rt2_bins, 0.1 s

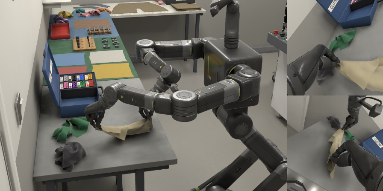R 403 44 955, 4 0 -100, 99 10 4, 0, tips 14 41 124, 23 43 123, 7 51 127, -10 43 56, -22 41 51. L 638 65 959, 5 -3 -100, -77 64 -6, 0, tips 12 -42 125, 24 -47 125, 7 -50 127, -10 -43 56, -22 -42 51. Base. Camera 713 1536 1808, -17 -88 -44, -98 20 -1

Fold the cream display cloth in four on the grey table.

0 127 121 138 128 128 128 255 128 128 128 128 128 128 128 128 128 128 128 128 128 128 128 128 119 138 128 128 133 255 128 128 128 128 128 128 128 128 128 128 128 128 128 128 128 128 128 128
